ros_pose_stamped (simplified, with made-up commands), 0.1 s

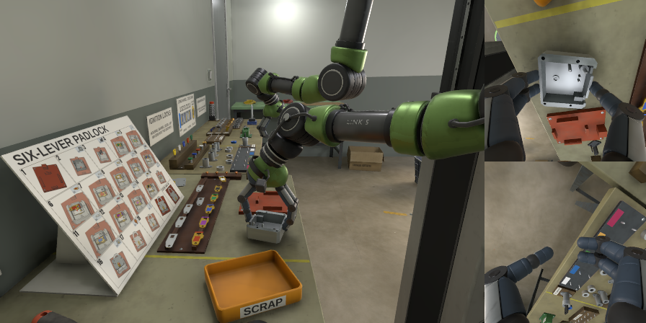R 296 -542 108, 0 0 -100, 85 53 0, 32, tips 0 -25 130, 12 24 131, -12 24 131. L 325 3 41, 0 0 -100, 96 -27 0, 72, tips 0 45 145, 12 -44 145, -12 -44 145. Base. Camera 330 602 372, 8 -95 -30, -100 -8 -2
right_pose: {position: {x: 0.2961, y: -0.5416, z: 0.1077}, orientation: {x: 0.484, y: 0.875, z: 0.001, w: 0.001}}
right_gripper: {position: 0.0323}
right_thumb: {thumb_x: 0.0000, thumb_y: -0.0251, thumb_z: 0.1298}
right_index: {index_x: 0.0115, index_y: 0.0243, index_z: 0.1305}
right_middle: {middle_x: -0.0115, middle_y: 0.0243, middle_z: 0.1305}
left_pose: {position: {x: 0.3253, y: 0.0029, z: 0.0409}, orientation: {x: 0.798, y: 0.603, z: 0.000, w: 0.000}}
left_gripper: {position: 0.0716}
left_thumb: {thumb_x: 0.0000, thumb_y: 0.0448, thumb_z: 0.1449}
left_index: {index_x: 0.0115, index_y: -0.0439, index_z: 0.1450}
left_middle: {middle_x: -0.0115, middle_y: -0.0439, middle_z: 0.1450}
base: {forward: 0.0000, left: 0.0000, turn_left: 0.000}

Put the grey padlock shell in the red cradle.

right_pose: {position: {x: 0.2958, y: -0.5415, z: 0.1076}, orientation: {x: 0.484, y: 0.875, z: 0.001, w: 0.001}}
right_gripper: {position: 0.0326}
right_thumb: {thumb_x: 0.0000, thumb_y: -0.0248, thumb_z: 0.1293}
right_index: {index_x: 0.0115, index_y: 0.0246, index_z: 0.1306}
right_middle: {middle_x: -0.0115, middle_y: 0.0246, middle_z: 0.1306}
left_pose: {position: {x: 0.3252, y: 0.0029, z: 0.0514}, orientation: {x: 0.798, y: 0.603, z: 0.000, w: 0.001}}
left_gripper: {position: 0.0570}
left_thumb: {thumb_x: 0.0000, thumb_y: 0.0271, thumb_z: 0.1427}
left_index: {index_x: 0.0115, index_y: -0.0288, index_z: 0.1430}
left_middle: {middle_x: -0.0115, middle_y: -0.0288, middle_z: 0.1430}
